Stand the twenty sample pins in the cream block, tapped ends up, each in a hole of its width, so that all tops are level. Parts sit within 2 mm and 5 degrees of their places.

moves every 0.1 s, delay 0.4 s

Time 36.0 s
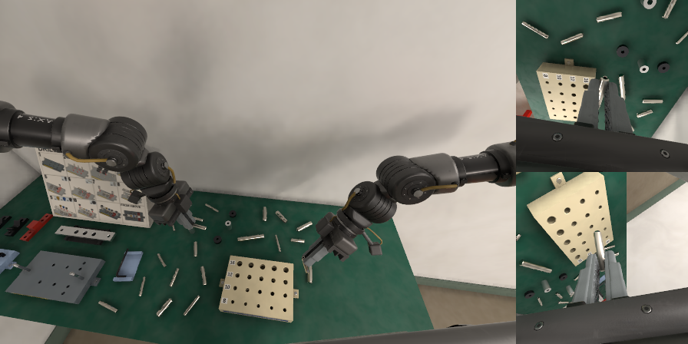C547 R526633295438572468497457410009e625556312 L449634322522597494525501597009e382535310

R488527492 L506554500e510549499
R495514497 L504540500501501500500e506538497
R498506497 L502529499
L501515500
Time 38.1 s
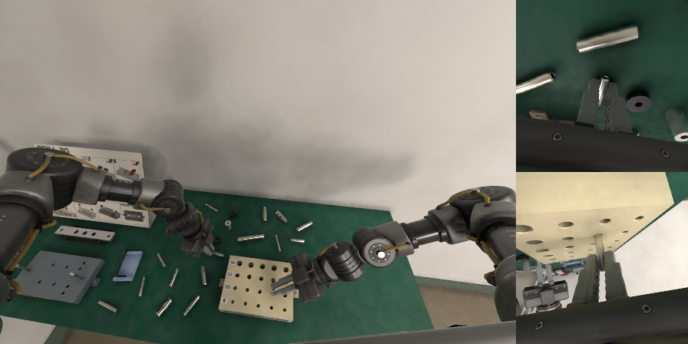C547 R509661286421558482522499402009e619590307 L454679321522597494530500595009e392572315

R500502500
hold
R501501500500500499500
hold
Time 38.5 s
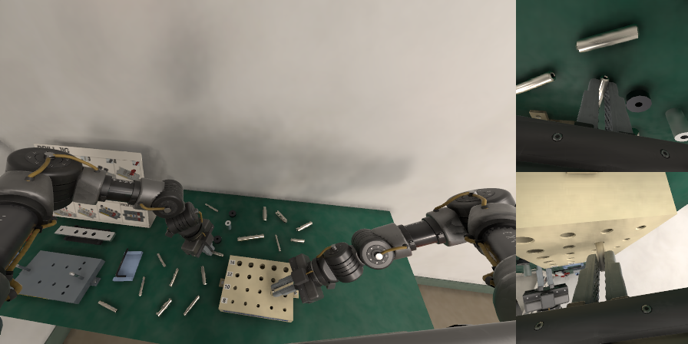C547 R509664286421558482522499402009e618592307 L454679321522597494530500595009e392572315

hold
R500501500500500499510 L500501500500500500510
R500501500500500499507 L500501500500500500507
hold
R500501500500500500500
R501499500
R505491501
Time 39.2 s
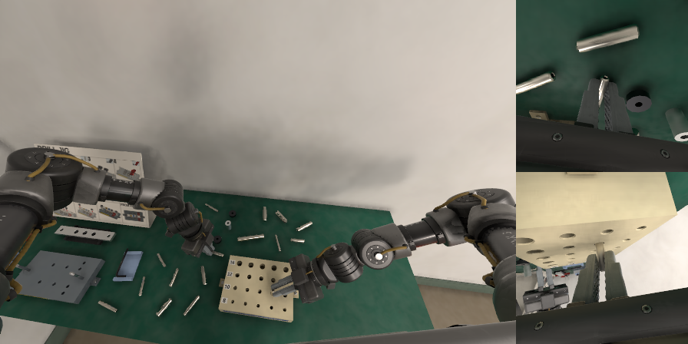C547 R509664286421559482522499402011e618592307 L454679321522597494530500595009e392572315

R510481502 L500497499
R516476504501498499500 L499488500
R522475507502496498500 L497477501500500499500
R533473512504491495500e519456502 L494471502498500495500
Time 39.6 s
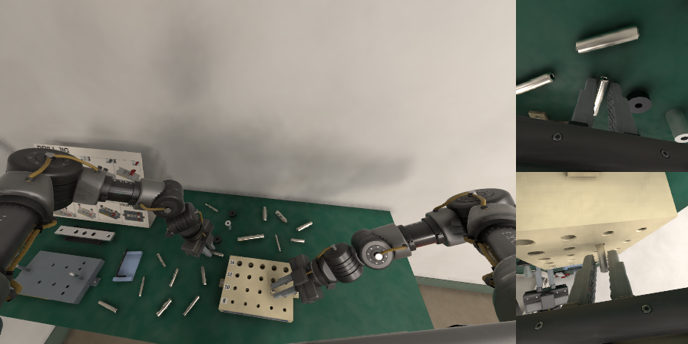C547 R509664286421559482522499402016e618592306 L454679321522597494530500595016e393572315

R544471516506486492514 L491472502496500489500
R552471519507481490500 L487480503492500478500
R555475519506479489500 L483490505490500470514
R557478520505479489500 L480497506490500467500
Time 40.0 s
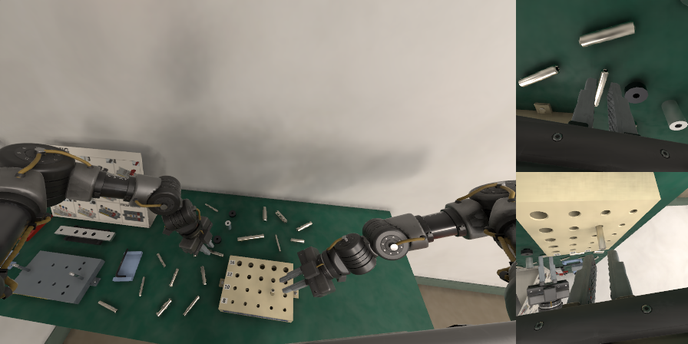C547 R516655288423561480525501403016e624584306 L454673321523597494530499595016e391569314

R558479521504479490500e508458496 L480501507491500470500
R559480522504480491500e505461496 L482502506494500478500
R560480523503480492500e503469496 L485501505496500486500
R555481521502483493500e505480495 L491500503498499493500
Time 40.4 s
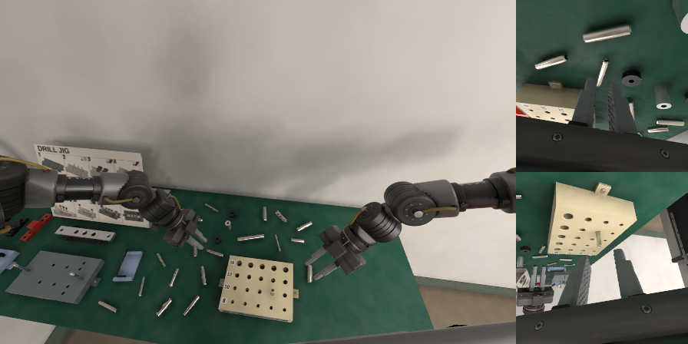C547 R534645295436571471545505411029e631563305 L449666322546588485530501595016e376567306

R548482518501487495500
R536484514
R525489509500496498500
R513495505
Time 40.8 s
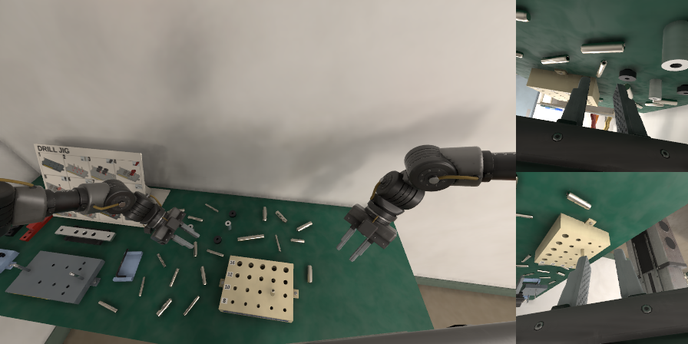C547 R560636304456580459570502429030e635548302 L442666325571566478530500595030e369574298

hold
R500500501
hold
hold
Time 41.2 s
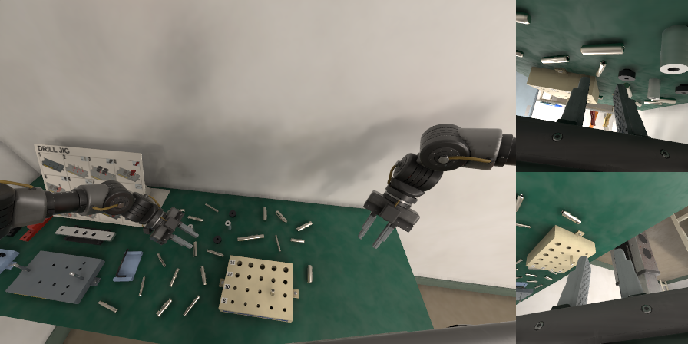C547 R573630309463582456576500435030e637544299 L441667325572565478529500596030e369575298

L512510496500501500492
L524521492
L528525490
L524521493
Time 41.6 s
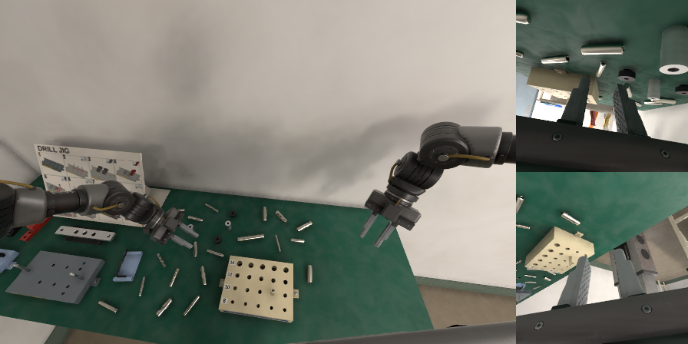C547 R573630310463582456576500436030e637544299 L441667325572565478529500596030e369575297

L516514495
L510509496
L504505499
L502503499500500500478
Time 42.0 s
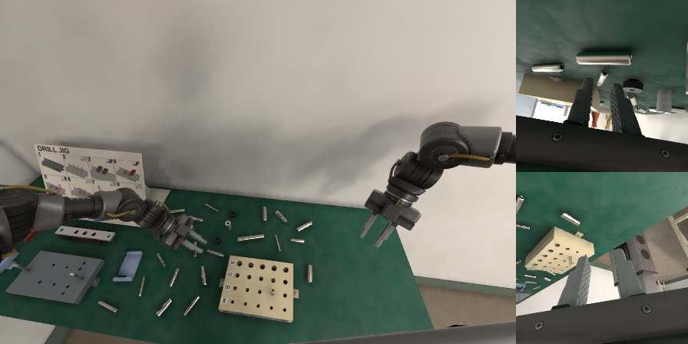C547 R573630310463582456576500436030e637543299 L450674322572565477530500595022e373580299

hold
hold
hold
hold
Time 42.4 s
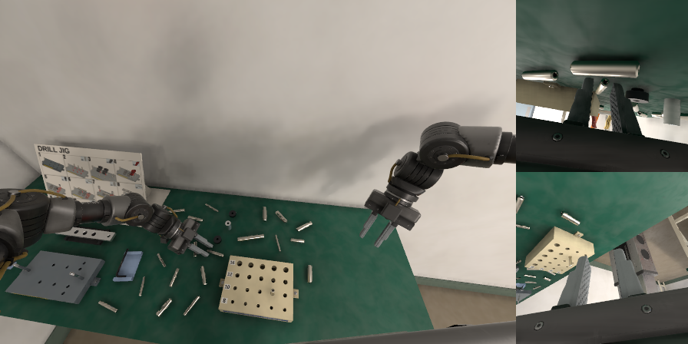C547 R573630310463582456577500436030e637544299 L453678321572565477530500595022e376584300

hold
hold
hold
L503486499
L507470497499499501500
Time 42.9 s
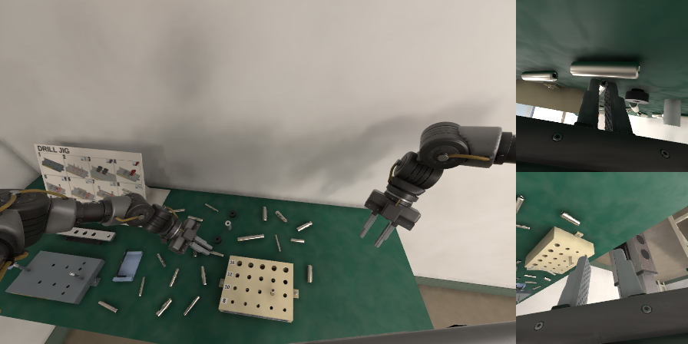C547 R573630310463582456577500436030e637544299 L454678321572565477530500595009e376585300

L515453493493495504500
L522446487485491508500
L531445483476486514500e505470514
L536449480469481519500e517472522
L541457478466477523500
